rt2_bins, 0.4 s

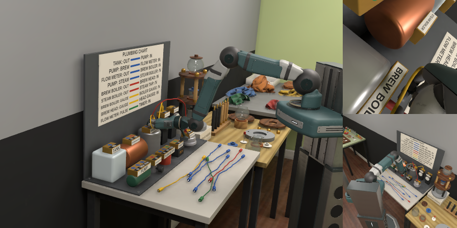R 637 -399 172, 36 -93 -8, 93 36 2, 1, tips 17 35 106, 18 59 107, 6 43 67. Base. Camera 1058 1524 777, -25 -93 -27, -97 24 6

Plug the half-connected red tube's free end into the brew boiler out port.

0 114 139 130 131 128 130 251 128 128 128 128 128 128 128 128 129 128 128 128
